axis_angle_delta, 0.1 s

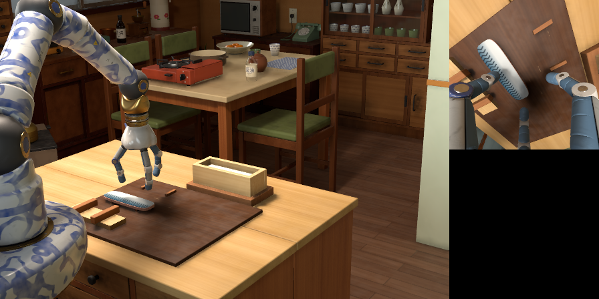R 570 111 83, 2 0 -100, 44 -90 1, 86, tips 0 -54 147, 43 25 146, -43 25 147. Base. Camera -630 -933 696, 79 52 -33, 54 -84 -3

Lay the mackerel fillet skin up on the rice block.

position: -2.9 2.4 -1.8; rotation: 0.32 0.95 0.00 1.1; gripper: 7.2; thumb: 0.0 0.6 0.0; index: -1.1 -0.7 -0.1; middle: 1.2 -0.7 -0.1
base: 0.0 0.0 0.0
